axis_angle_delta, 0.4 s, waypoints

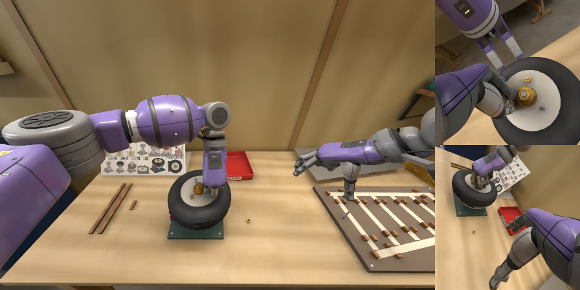R 416 -265 1070, 0 0 -100, 70 71 0, 96, tips 15 -12 123, 23 106 124, 6 106 125, -10 40 66. L 465 21 995, 26 2 -97, 96 6 26, 5, tips 14 -37 124, 24 -56 125, 7 -57 125, -10 -43 58. Base. Head 0 34. Camera 164 0 1359, 83 0 -56, 0 -100 0

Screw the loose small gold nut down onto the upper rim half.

right position: 0.0 0.0 0.0; thumb: 0.0 0.0 0.0; index: 0.0 0.0 0.0; middle: 0.1 0.0 0.0; ring: 0.0 0.0 0.0
left position: 0.1 0.0 0.0; rotation: 0.00 -0.01 1.00 5.4; gripper: 0.8; thumb: 0.0 0.2 0.0; index: 0.0 -0.3 0.0; middle: 0.0 -0.1 0.0; ring: 0.0 0.0 0.1
base: 0.0 0.0 0.0
